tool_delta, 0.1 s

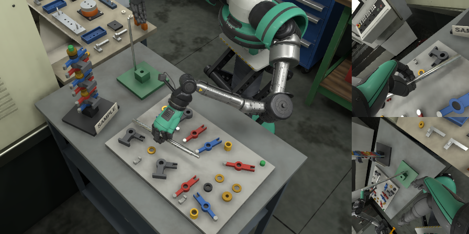R -140 832 1261, 51 17 -84, -42 90 -8, 96, tips 15 -12 123, 21 106 124, 4 106 125, -13 107 122, -28 104 102. L -52 986 720, 1 100 0, 70 0 72, 9, tips 16 -35 124, 24 -60 125, 6 -60 126, -10 -42 56, -22 -42 51. Base. Camera 1079, -1 77 63, 100 1 0

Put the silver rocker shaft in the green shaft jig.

R500500500t500500500r500500500l500500500 L500500497500500500491t503473488i498512495m499516492r500500500l500500500 B500500500
